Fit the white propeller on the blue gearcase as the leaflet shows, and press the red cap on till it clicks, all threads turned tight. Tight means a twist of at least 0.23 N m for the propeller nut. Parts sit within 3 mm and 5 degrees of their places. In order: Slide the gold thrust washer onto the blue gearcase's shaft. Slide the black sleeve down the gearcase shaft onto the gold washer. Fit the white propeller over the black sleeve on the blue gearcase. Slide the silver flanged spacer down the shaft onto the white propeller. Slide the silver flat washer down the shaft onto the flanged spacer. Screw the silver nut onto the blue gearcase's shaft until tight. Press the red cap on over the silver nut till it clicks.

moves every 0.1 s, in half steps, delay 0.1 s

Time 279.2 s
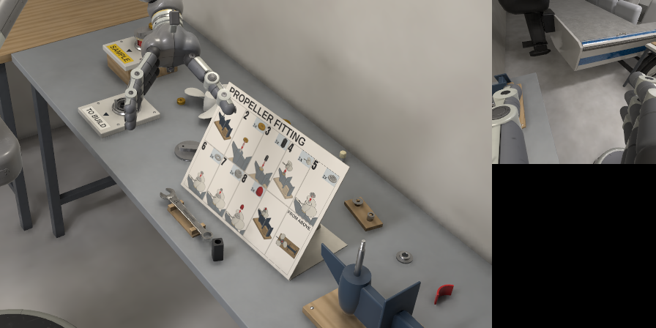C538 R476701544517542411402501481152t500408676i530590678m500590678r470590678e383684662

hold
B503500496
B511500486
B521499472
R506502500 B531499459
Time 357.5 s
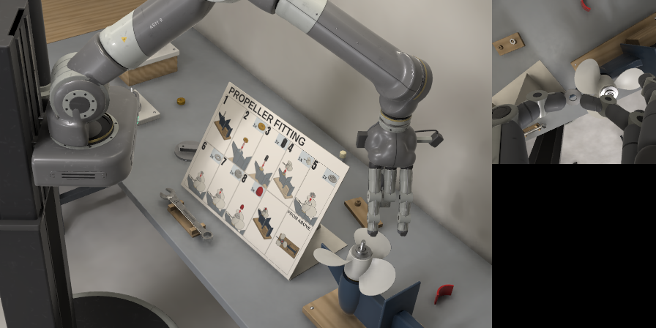C538 R577753546500600501499501400018t500477658i530601673m500518660r470608670e494658593

R468524426498524501500e510512478
R473520443500520500500e509510481
R482512459500514500500e506506486
R490506480
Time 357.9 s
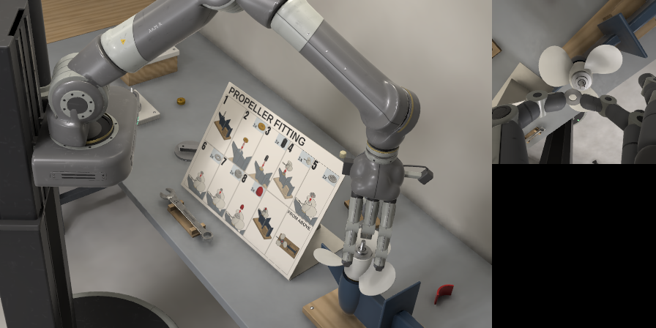C538 R569758529500600501481501402018t500477658i530601673m500518660r470608670e495660588

hold
R501500502
hold
R500502500
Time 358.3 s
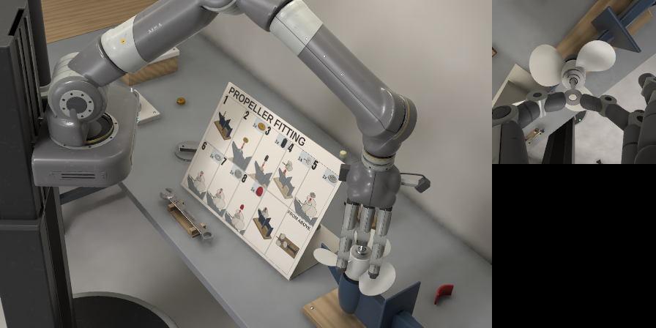C538 R568759527500600500478500402018t500477658i530601673m500518660r470608670e496660587

R502512499502500499500
R506522498504500501500
R506522498
R504518499502500499500
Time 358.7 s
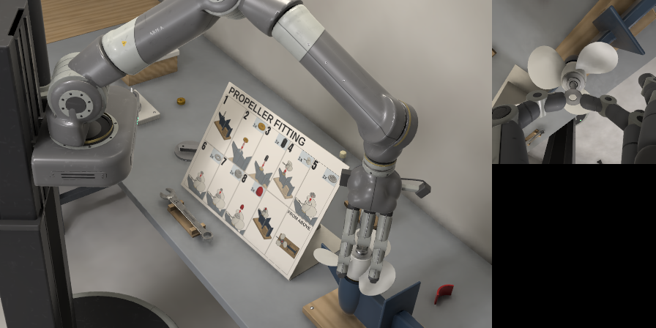C538 R569762526500600502478502402018t500477658i530601673m500518660r470608670e497662586

R501514502
R498514501
R500514500
R500512500
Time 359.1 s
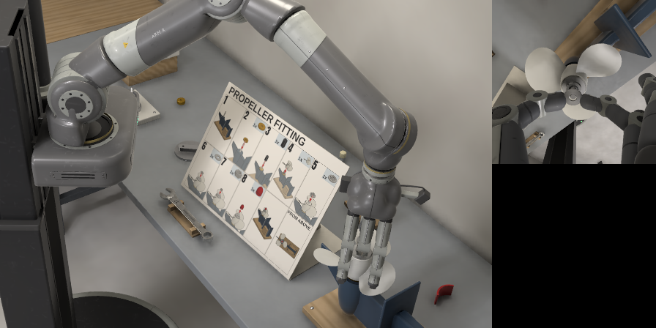C538 R569766526500600503478503402018t500477658i530601673m500518660r470608670e498664585

hold
hold
hold
hold
R500510500
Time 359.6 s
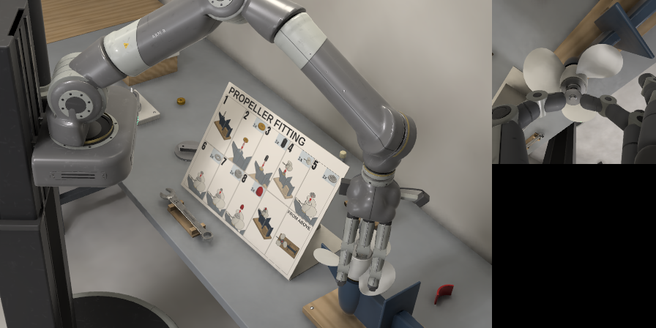C538 R569767526500600503478503402018t500477658i530601673m500518660r470608670e498664585

R500518500
R500520500
R500514500
R500508500
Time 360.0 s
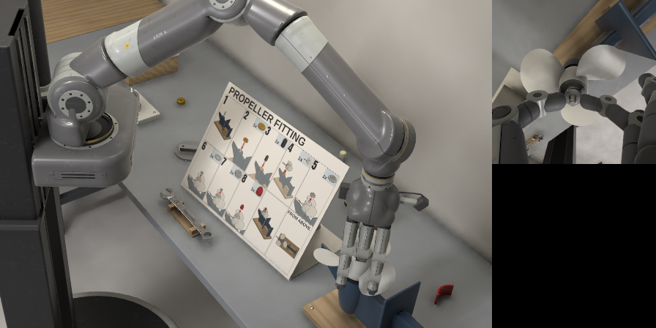C538 R569770526500600503478503402018t500477658i530601673m500518660r470608670e499665585

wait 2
Rt500502499m500498499
Rt500499500m500499500
Rt500498500m500502500
Rt500497500m500503500
Rm500504500
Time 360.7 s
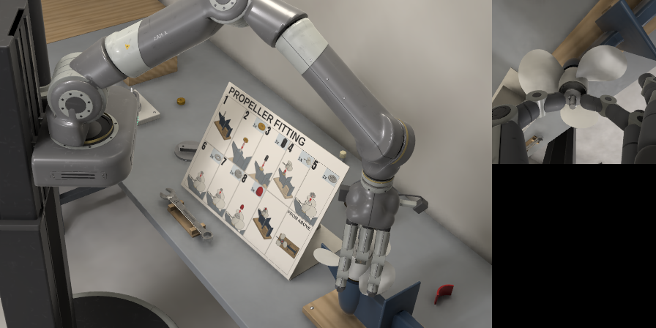C538 R569771526500600503478503402020t500476658i530601673m500519660r470608670e500666585

Rt500499500i500512493m500503500r500508494
Ri500516490m500502500r500511492
Ri500516489r500511491
Ri500513490r500509492
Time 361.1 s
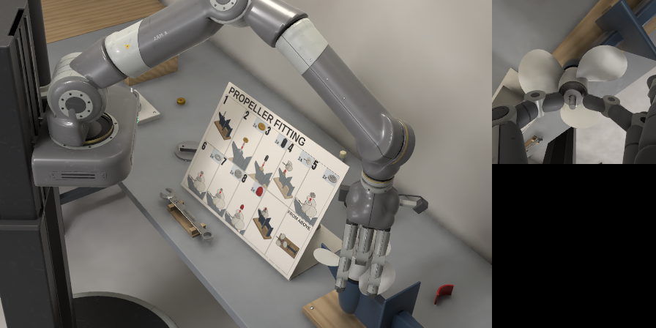C538 R569771526500600503478503402025t500474658i530613666m500522660r470616664e500666585

Ri500509493r500507494
Ri500506495
hold
hold
R500486500i500501499
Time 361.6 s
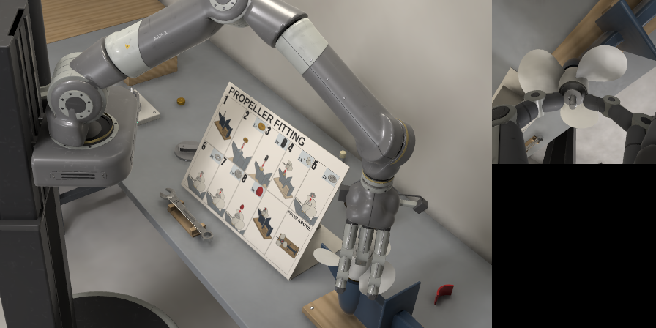C538 R569771526500600503478503402025t500474658i530624658m500523660r470625657e500666585

R500470500
R500452500
R503438503500498500500m500499500
R522438519500488500500t500503499i500498502m500495498r500498501
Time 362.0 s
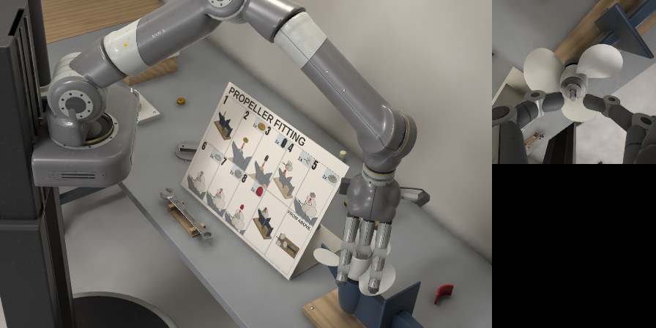C538 R569765526500600503478503402025t500474658i530624657m500523660r470624657e498663585

R543448539500478500500t500503500i500501500m500498500r500500499
R558470554501470502500t500504498i500498502m500494497r500498502
R561490559501466502500t500501501i500500499m500501501r500502499
R555504561500466500500t500500501i500501499
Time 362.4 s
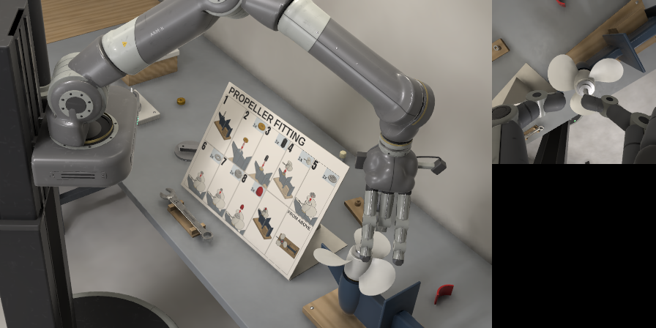C538 R577753534500600502493502400019t500477657i530624657m500519659r470624657e498663586

R546512564499466498500t500500501i500505496
R534522567499464498500
R527532569499464498500i500502498
R521538571499466498500
